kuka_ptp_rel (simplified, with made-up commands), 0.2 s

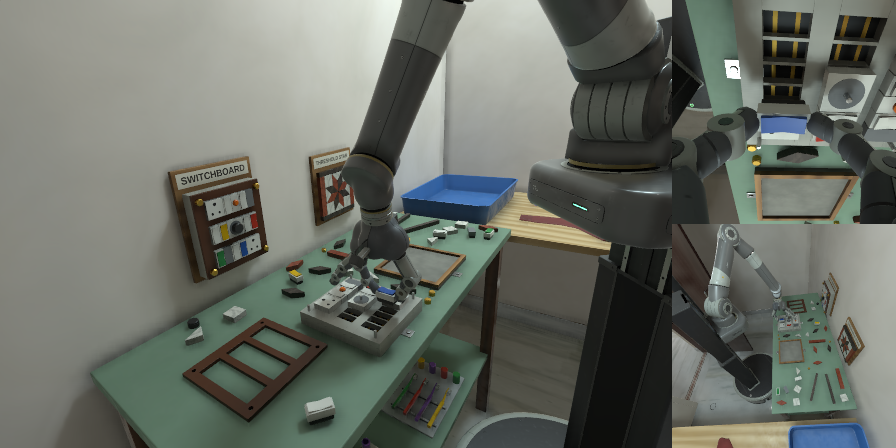R joints -34 45 -38 126 27 31 0, 451 -52 908, -10 -18 -98, 79 -61 3, 39, tips 0 -33 176, 30 117 163, 0 30 178, -30 119 162. Torso joints 871. Base. Camera 532 602 1291, 2 -94 -33, -100 0 -8

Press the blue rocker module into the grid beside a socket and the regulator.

PTP_REL {A1 0.87, A2 0.75, A3 1.04, A4 -0.05, A5 1.00, A6 -1.15, A7 -0.23}
GRIP(24.7)
